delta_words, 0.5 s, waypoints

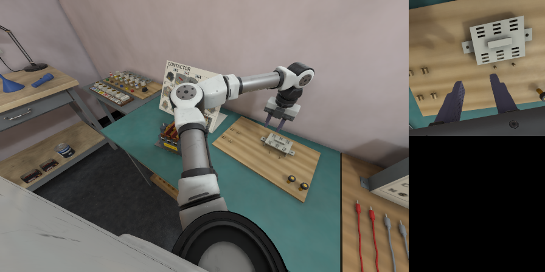R 298 409 438, 0 100 0, 80 0 -60, 40. Base. Head 20 47. Camera 551, 0 73 68, 100 0 0

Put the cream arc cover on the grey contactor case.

R right 70 down 68 near 4 cw 1 open 21 B500500500
